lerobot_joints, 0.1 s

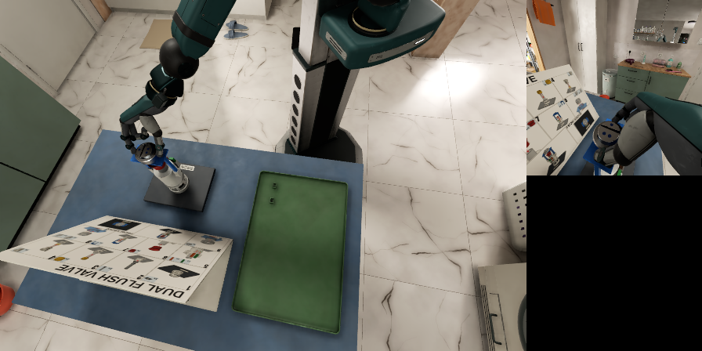R joints 85 40 92 -2 50, 159 -703 1082, 49 -32 -81, -54 -84 1, 35, tips 16 11 125, 15 79 126, 6 43 69. Torso joints 733. Base. Camera 562 -524 1582, -39 10 -91, 41 91 -7
{"j1.pos": 84.8, "j2.pos": 40.4, "j3.pos": 91.7, "j4.pos": -2.0, "j5.pos": 50.0, "grip.pos": 37, "thumb_x.pos": 16.1, "thumb_y.pos": 10.6, "thumb_z.pos": 124.6, "index_x.pos": 14.7, "index_y.pos": 78.8, "index_z.pos": 125.6, "middle_x.pos": 6.0, "middle_y.pos": 43.3, "middle_z.pos": 68.7, "t1.pos": 732.8, "forward.pos": 0.0, "left.pos": 0.0, "turn_left.pos": 0.0}

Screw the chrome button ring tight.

{"j1.pos": 84.4, "j2.pos": 42.2, "j3.pos": 82.7, "j4.pos": 12.6, "j5.pos": 32.6, "grip.pos": 43, "thumb_x.pos": 15.1, "thumb_y.pos": 6.6, "thumb_z.pos": 124.6, "index_x.pos": 14.7, "index_y.pos": 84.7, "index_z.pos": 125.6, "middle_x.pos": 6.0, "middle_y.pos": 43.3, "middle_z.pos": 69.3, "t1.pos": 732.8, "forward.pos": 0.0, "left.pos": 0.0, "turn_left.pos": 0.0}
